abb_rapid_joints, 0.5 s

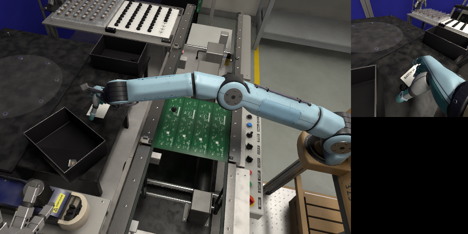R joints 2 71 27 33 114 -52 -75, 1174 -44 59, 42 20 -88, 42 -91 0, 69, tips 19 -10 124, 15 106 123, 6 43 78, -10 40 67, -22 39 61. Torso joints 521. Camera 765 599 867, 6 -64 -77, -98 -19 8
MoveAbsJ [1.7,71.0,26.5,33.2,114.0,-51.8,-74.6], vmax, fine, tool0;
g_MoveTo 69.5;
Set_thumb [18.9,-10.0,123.8];
Set_index [15.2,105.9,123.4];
Set_middle [6.5,43.0,78.1];
Set_ring [-9.8,40.4,67.4];
Set_little [-21.8,38.7,61.1];
Set_torso [520.9];

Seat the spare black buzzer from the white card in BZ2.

MoveAbsJ [2.2,72.1,29.0,32.4,115.3,-50.3,-79.4], vmax, fine, tool0;
g_MoveTo 47.8;
Set_thumb [15.3,3.8,123.5];
Set_index [15.2,86.3,120.1];
Set_middle [6.5,43.4,74.2];
Set_ring [-9.9,40.5,65.6];
Set_little [-20.5,39.3,60.3];
